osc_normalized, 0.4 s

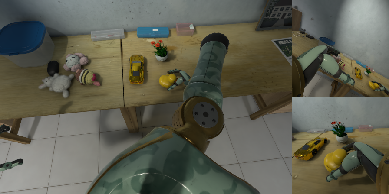R 253 -435 794, 64 42 -64, 55 -84 -1, 81, tips 13 -10 103, 18 89 104, 4 90 106. L 379 105 1037, -17 -95 -26, -98 18 -3, 81, tips 12 11 103, 17 -89 104, 4 -89 105. Camera 94 -51 1398, 28 -36 -89, -78 -63 0

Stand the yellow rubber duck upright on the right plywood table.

[-0.163, -0.196, 0.353, -0.010, -0.002, 0.001, -1.00, 0.000, 0.000, 0.000, 0.000, 0.000, 0.000, 0.000, 0.000, 0.000, 0.000, 0.000, 0.000, 0.000, 0.000, 0.000, -1.00, 0.000, 0.000, 0.000, 0.000, 0.000, 0.000, 0.000, 0.000, 0.000]
